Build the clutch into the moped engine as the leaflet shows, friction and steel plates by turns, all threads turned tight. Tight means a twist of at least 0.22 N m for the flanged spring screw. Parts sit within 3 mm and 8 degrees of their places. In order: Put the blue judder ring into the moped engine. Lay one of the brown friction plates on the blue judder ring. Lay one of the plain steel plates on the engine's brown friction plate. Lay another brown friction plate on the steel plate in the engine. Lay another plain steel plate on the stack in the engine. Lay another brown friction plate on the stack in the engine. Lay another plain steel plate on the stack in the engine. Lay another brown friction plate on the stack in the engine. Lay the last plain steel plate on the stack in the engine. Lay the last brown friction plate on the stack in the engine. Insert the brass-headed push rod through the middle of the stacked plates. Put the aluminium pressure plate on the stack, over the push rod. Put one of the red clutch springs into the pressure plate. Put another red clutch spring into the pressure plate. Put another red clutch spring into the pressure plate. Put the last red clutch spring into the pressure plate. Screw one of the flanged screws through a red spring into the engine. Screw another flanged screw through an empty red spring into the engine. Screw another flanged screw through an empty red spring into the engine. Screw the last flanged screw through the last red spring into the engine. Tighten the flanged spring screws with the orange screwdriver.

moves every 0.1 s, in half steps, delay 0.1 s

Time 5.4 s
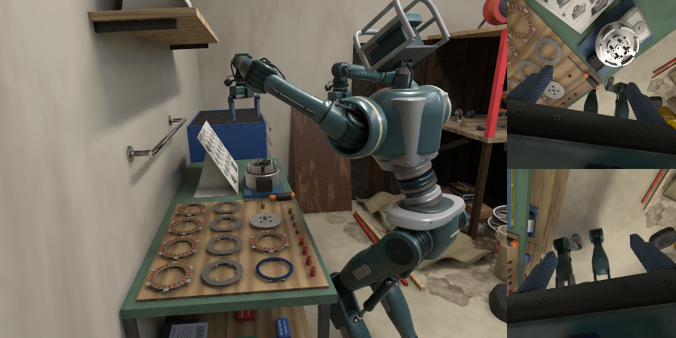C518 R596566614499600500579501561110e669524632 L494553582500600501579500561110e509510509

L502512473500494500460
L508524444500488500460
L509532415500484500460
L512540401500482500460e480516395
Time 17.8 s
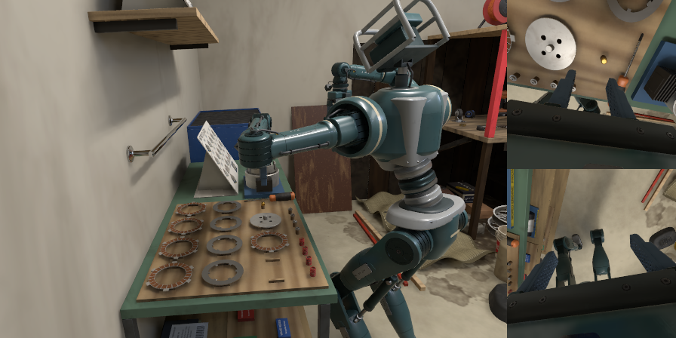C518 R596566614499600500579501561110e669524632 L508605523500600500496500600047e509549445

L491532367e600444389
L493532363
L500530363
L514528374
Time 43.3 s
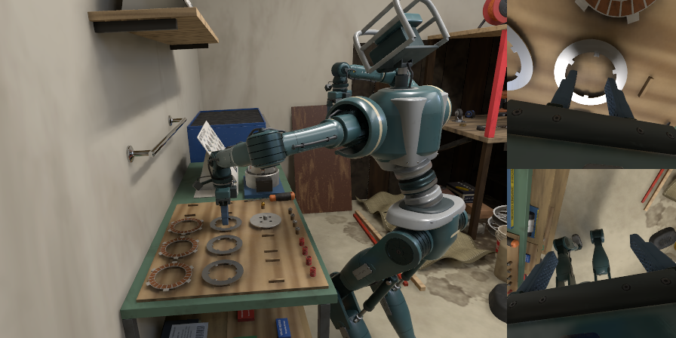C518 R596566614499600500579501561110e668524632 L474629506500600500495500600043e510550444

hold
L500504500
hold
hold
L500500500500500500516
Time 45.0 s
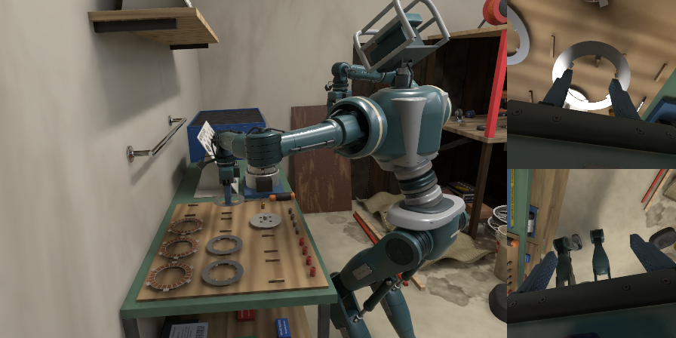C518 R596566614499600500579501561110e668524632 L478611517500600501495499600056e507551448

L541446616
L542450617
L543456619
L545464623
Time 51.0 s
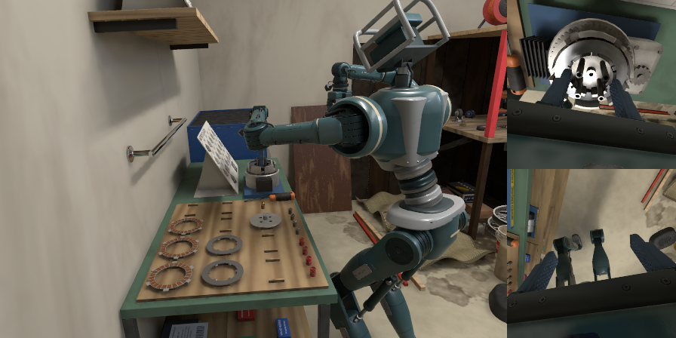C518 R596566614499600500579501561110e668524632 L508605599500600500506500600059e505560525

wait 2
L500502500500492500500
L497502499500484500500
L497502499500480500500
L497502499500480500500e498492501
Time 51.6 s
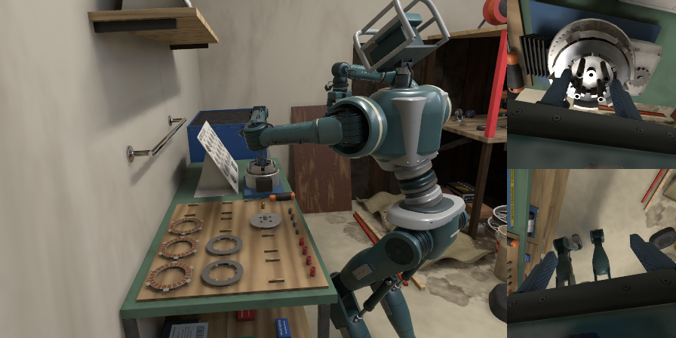C518 R596566614499600500579501561110e668524632 L508605599500600500500500600059e505560524

L500504500
L500502500500496500500
hold
hold
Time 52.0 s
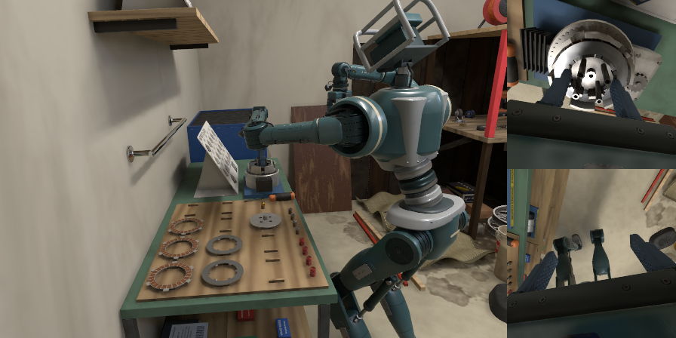C518 R596566614499600500579501561110e668524632 L508606599500600500491500600059e505559524

L500500500500500500491
hold
hold
hold
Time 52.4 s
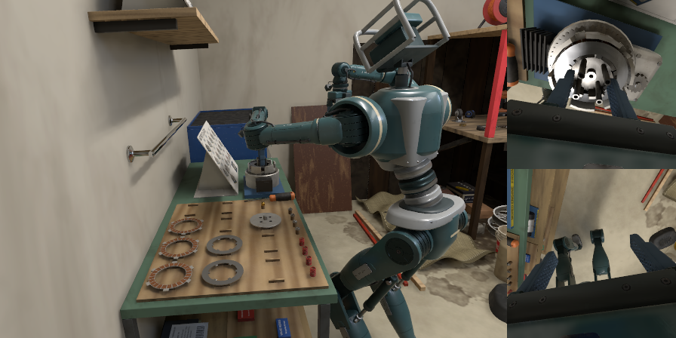C518 R596566614499600500579501561110e668524632 L508606599500600500491500600050e505559524

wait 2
L496492500500502500500
L487484498
L474486500500504500500
L464496499500506500500
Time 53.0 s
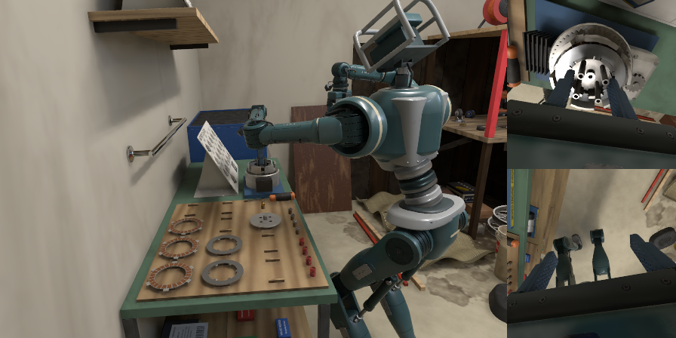C518 R596566614499600500579501561110e668524632 L506603599500600500492500600050e505558524

L467500499
L476500499500502500500
L486500499
L494500501500502500466
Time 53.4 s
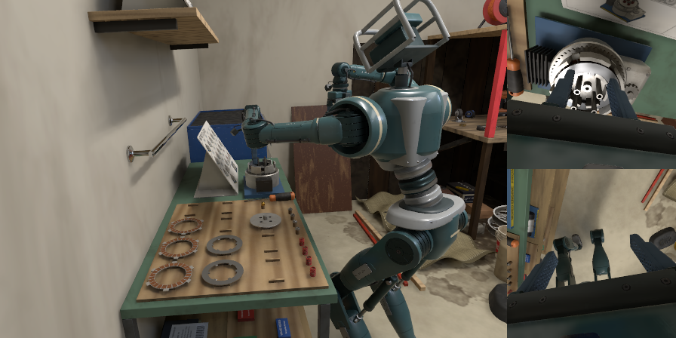C518 R596566614499600500579501561110e668524632 L500603598500600500495500600050e505557524

L499500503
L500500504
L500500504
L500502504
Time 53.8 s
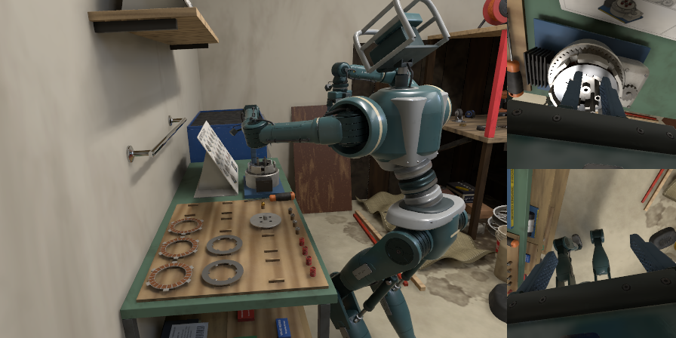C518 R596566614499600500579501561110e668524632 L500603599500600500496500600023e505557525

L502502503
hold
L500502500
hold
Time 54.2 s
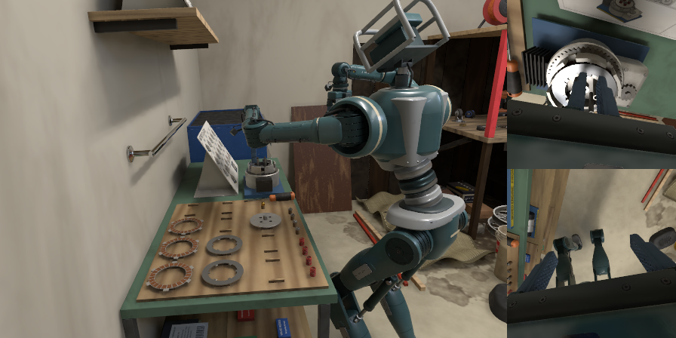C518 R596566614499600500579501561110e668524632 L500604600500600500496500600016e505557525

hold
hold
L502504499
L502506499
L500506500
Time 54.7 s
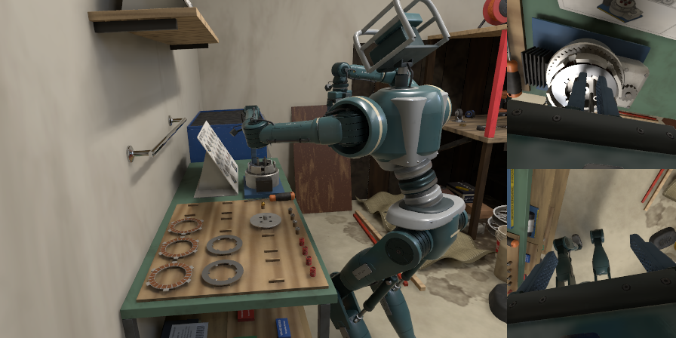C518 R596566614499600500579501561110e668524632 L500604600500600500496500600016e505558525

L500504500
L500504500
L497504499
hold
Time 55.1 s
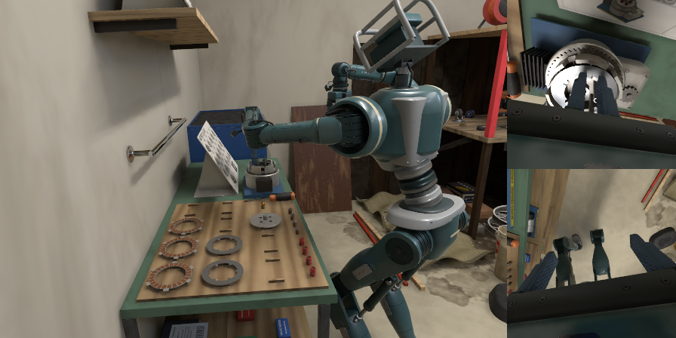C518 R596566614499600500579501561110e668524632 L500605600500600500496500600016e505558525

hold
L499500498
hold
L497500499
hold
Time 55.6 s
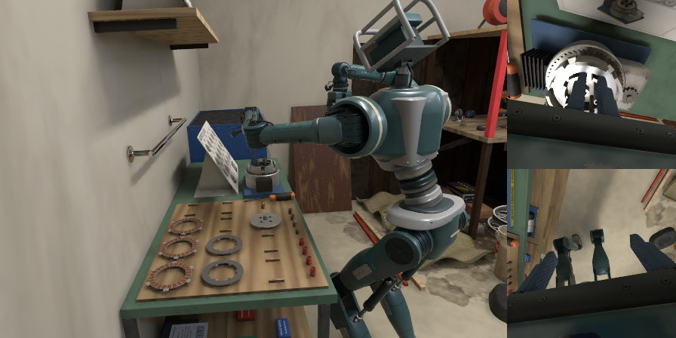C518 R596566614499600500579501561110e668524632 L499605599500600500496500600016e505558525

L500500500
hold
L500494500500500500531
L500470500
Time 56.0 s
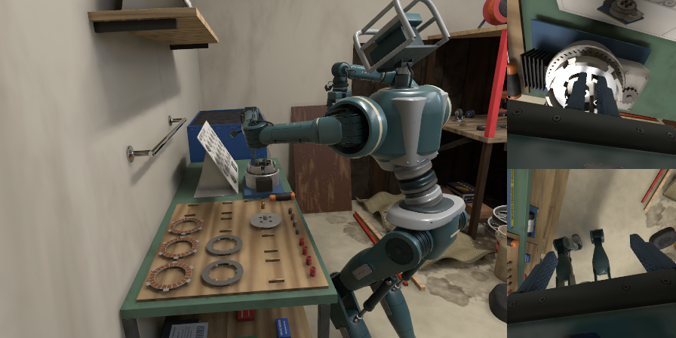C518 R596566614499600500579501561110e668524632 L499605599500600500496500600017e505558525

L497444495
L480444463
L459460426
L444482398
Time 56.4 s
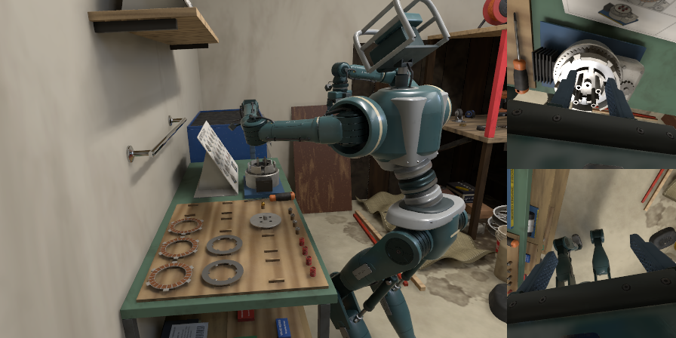C518 R596566615499600500579501561110e669524632 L498597596500600500496500600047e504555523

L441498386e467500389
L444512379e474500382
L448520377
L452528377
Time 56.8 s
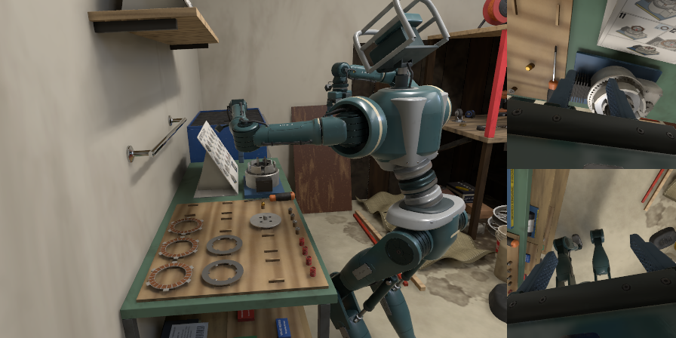C518 R596566614499600500579501561110e669524632 L486595573500600500496500600047e497555500

L455532377
L458538378
L459540377
L460540379
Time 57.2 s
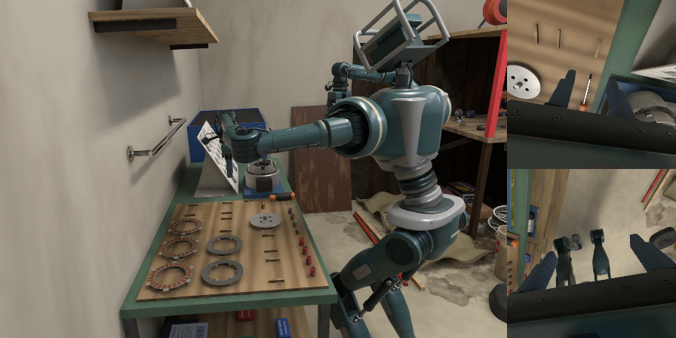C518 R596566614499600500579501561110e669524632 L476602547500600500496500600047e497556475

L459540380
L452542384
L442542390
L431540411
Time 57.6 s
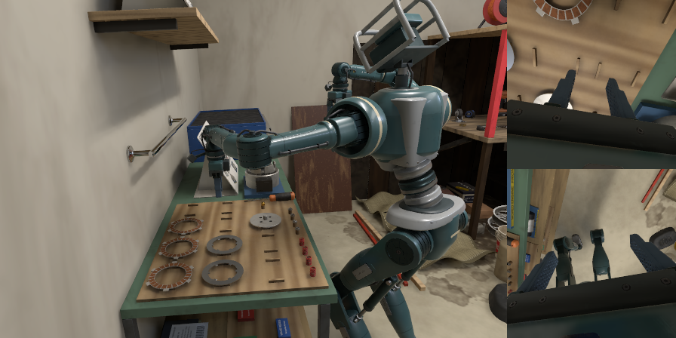C518 R596566614499600500579501561110e669524632 L467611521500600500496500600047e503554456

L425536436
L435530460
L452520476
L475510490
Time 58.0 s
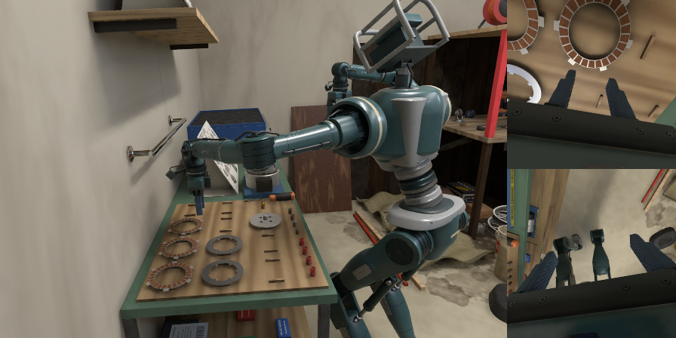C518 R596566614499600500579501561110e669524632 L451619506500600500496500600047e504555454

L490504499
hold
hold
L481514500
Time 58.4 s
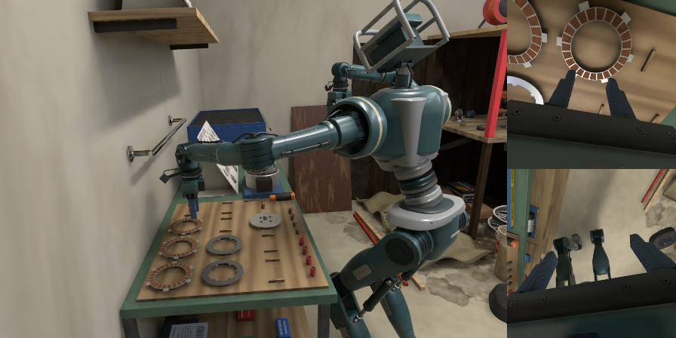C518 R596566614499600500579501561110e668524632 L449620505500600500496500600047e504555455

L461530498e487508532
L458540497
L466536498
L482532497
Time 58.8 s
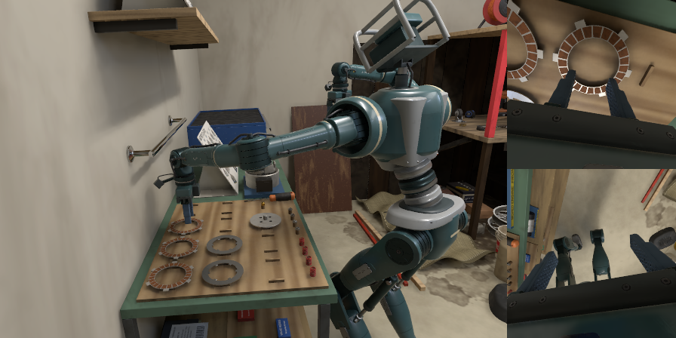C518 R596566614499600500579501561110e668524632 L442626505500600500496500600047e501558462

L493524500
L498514501
hold
hold
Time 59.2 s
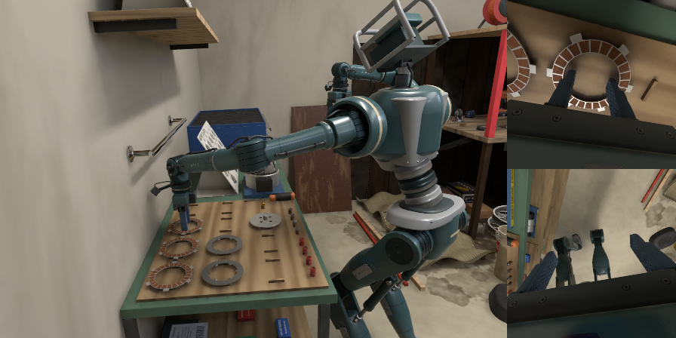C518 R596566614499600500579501561110e669524632 L440631504500600500496500600047e501560463

hold
L500500500500498500515
hold
L500500500
hold
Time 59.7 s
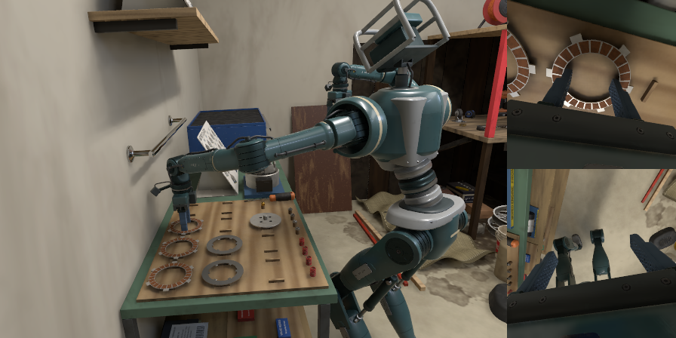C518 R596566614499600500579501561110e669524632 L440631504500600500495500600059e501560463

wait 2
L502490499
L506474501
L523462507
L551458513
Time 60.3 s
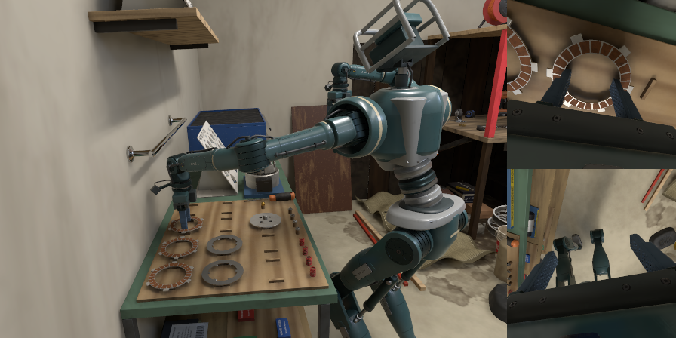C518 R596566614499600500579501561110e668524632 L440628504500600500495500600059e501559462

L577454525
L595448543
L591444568
L575444590
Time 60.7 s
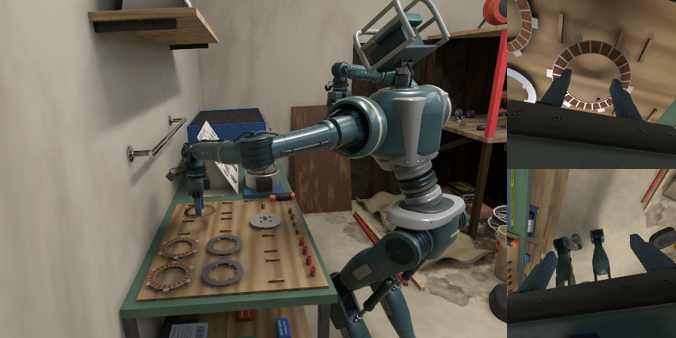C518 R596566614499600500579501561110e668524632 L455618510500600500495500600059e504554454

L557446608
L551446617
L547446619e471502586
L546446617
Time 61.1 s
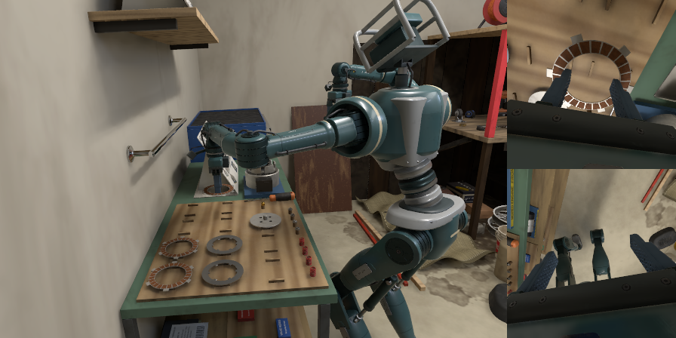C518 R596566614499600500579501561110e668524632 L469606531500600500495500600059e500556463

L548450616
L554458617
L561468618
L567480616
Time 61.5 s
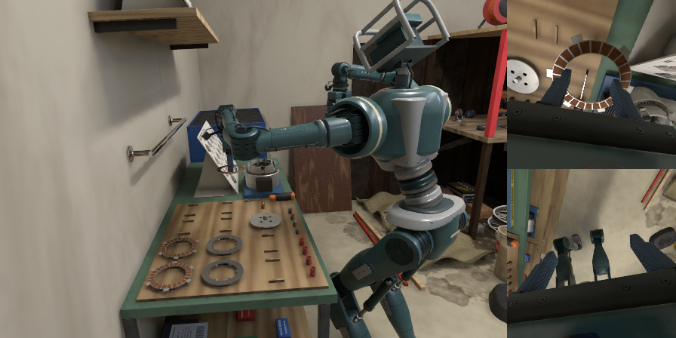C518 R596566614499600500579501561110e668524632 L481595559500600500495500600059e496555490

L572490613e510492604
L575496611
L576500604
L570502595
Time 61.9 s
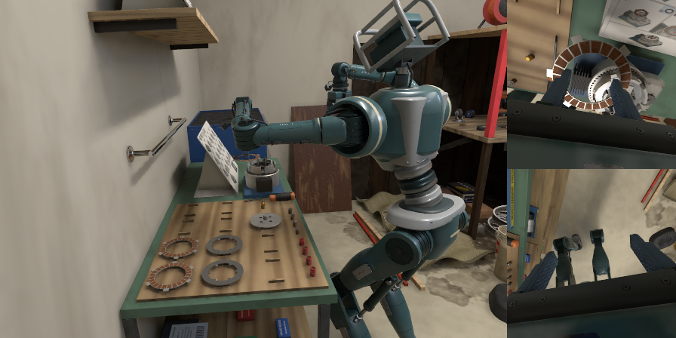C518 R596566614499600500579501561110e668524632 L495593580500600499495501600059e498554507

L556504579
L540512557
L523514533
L510508513
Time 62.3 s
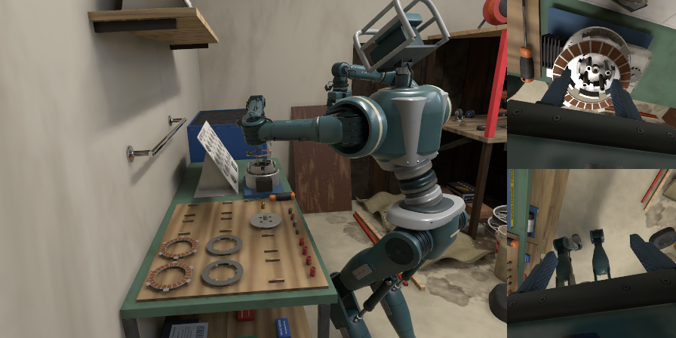C518 R596566614499600500579501561110e668524632 L507594597500600499495501600059e504555524

hold
hold
hold
L500520500
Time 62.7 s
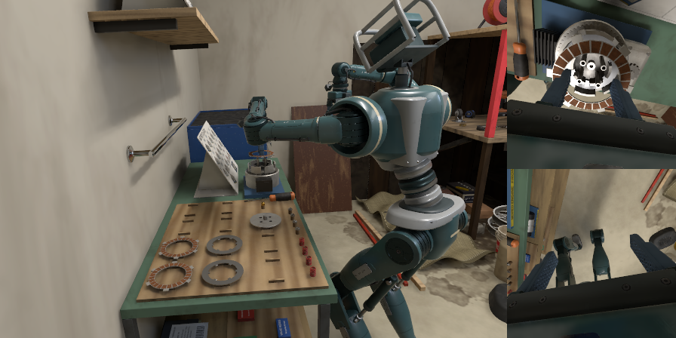C518 R596566614499600500579501561110e668524632 L508595599500600500495500600059e505555525

L502538499
L501544497
L499536498
L500526500
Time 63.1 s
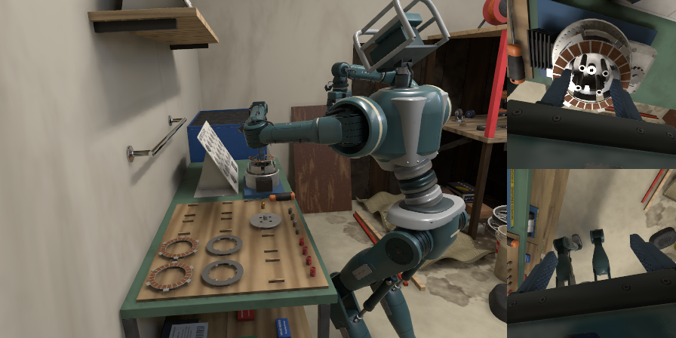C518 R596566614499600500579501561110e669524632 L508601599500600500495500600059e505558525

L500518500
L500510500
hold
hold
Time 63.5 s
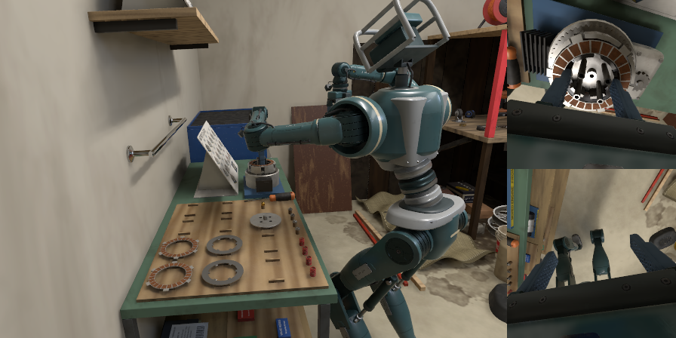C518 R596566614499600500579501561110e669524632 L508606599500600500495500600059e505560524

L500498500500502500490
L500498500500502500490
L500500500500500500496
L500500500500500500504e498492501
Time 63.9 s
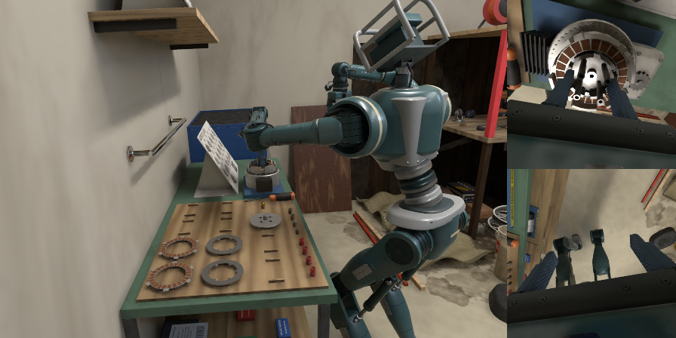C518 R596566614499600500579501561110e669524632 L508606599500600500496500600049e505560524

hold
hold
hold
hold
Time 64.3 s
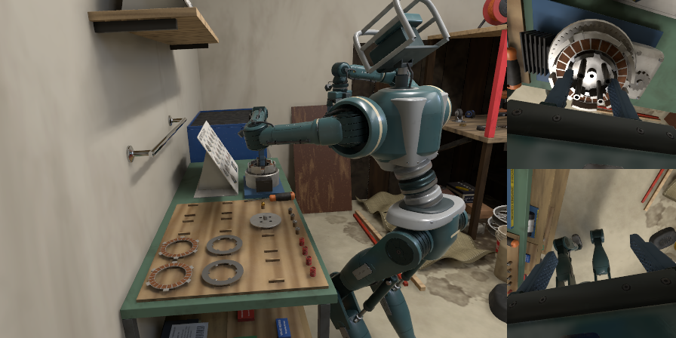C518 R596566614499600500579501561110e668524632 L508606599500600500496500600053e505559524

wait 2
L500470500500498500491
L499444494
L490440464
L481458427
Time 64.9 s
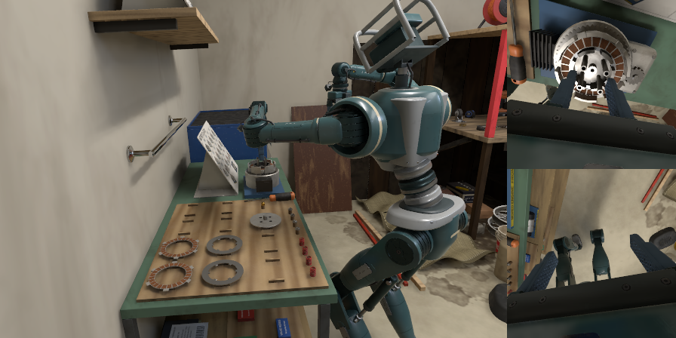C518 R596566614499600500579501561110e668524632 L508598598500600500495500600044e505557524

L472480397
L470496382
L468508376e474500375
L469514373
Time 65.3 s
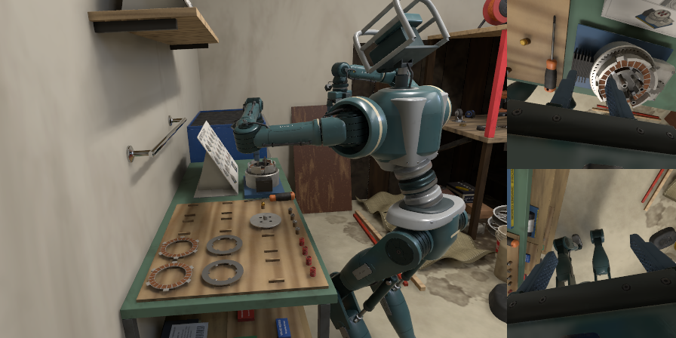C518 R596566614499600500579501561110e668524632 L502594576500600500495500600044e498556506

L469520373
L468524376
L469526378
L471528377
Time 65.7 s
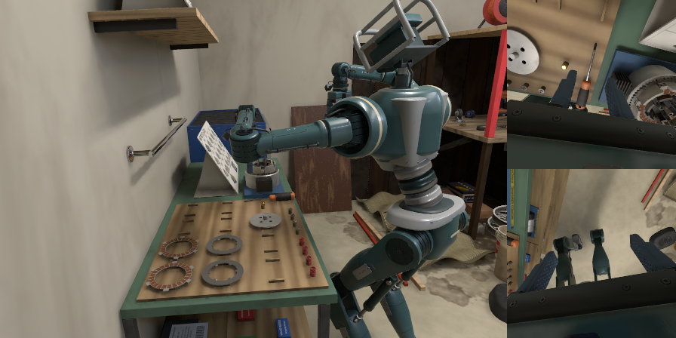C518 R596566614499600500579501561110e669524632 L495599546500600500495500600044e498556472

L469530378
L469530378
L469528378
L469528378
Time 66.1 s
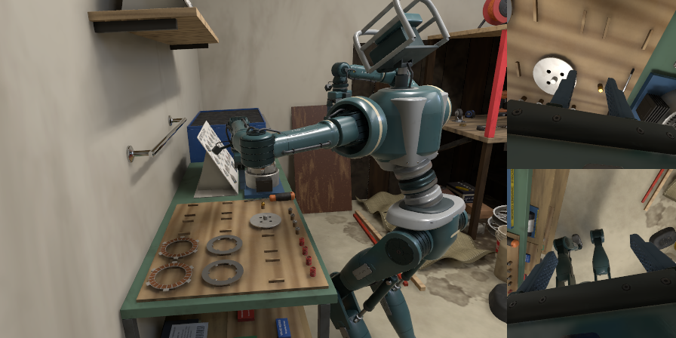C518 R596566614499600500579501561110e669524632 L488606520500600500495500600044e508551447

L469530378
L469530378
L469530378e560468442
L469528381e557476451
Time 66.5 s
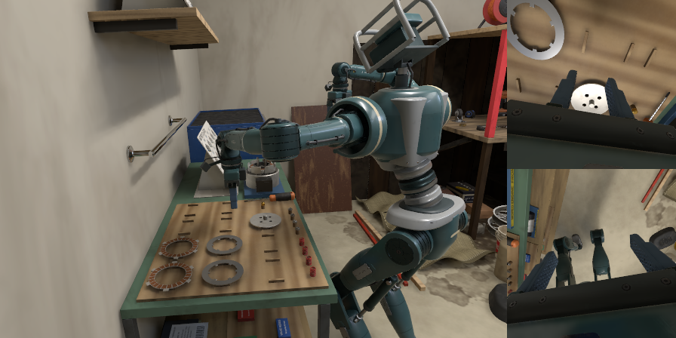C518 R596566614499600500579501561110e669524632 L482611497500600500495500600044e518544435

L471526391e546480464
L477524406e535482476
L483526431498502501500e524492483
L490528457
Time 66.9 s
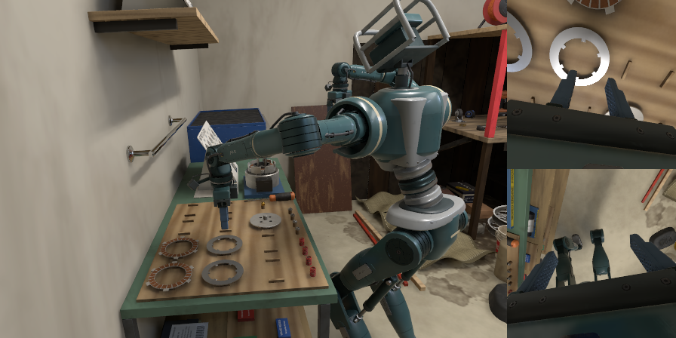C518 R596566614499600500579501561110e668524632 L476618474500600500495500600044e529539426

L495520480
hold
hold
hold
L500518500
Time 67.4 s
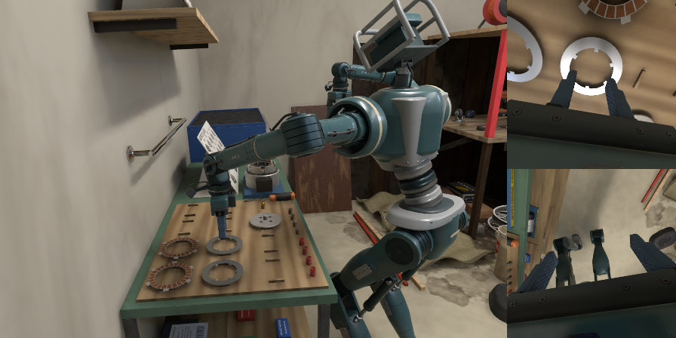C518 R596566614499600500579501561110e668524632 L476621471500600500496500600044e529539426

L500536500
L501542502
L503534501
L502526499500498500500
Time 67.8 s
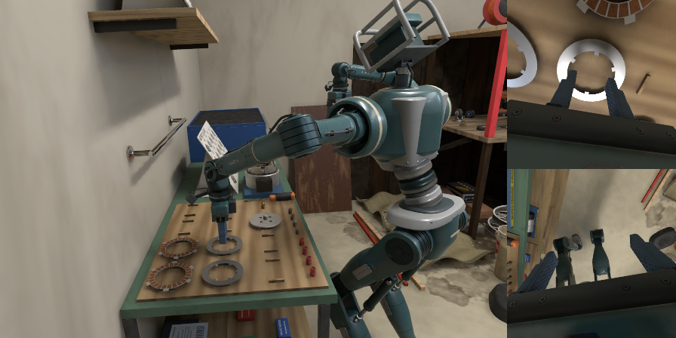C518 R596566614499600500579501561110e668524632 L476626471500600500496500600044e527540427

L500520500
hold
hold
L500500500
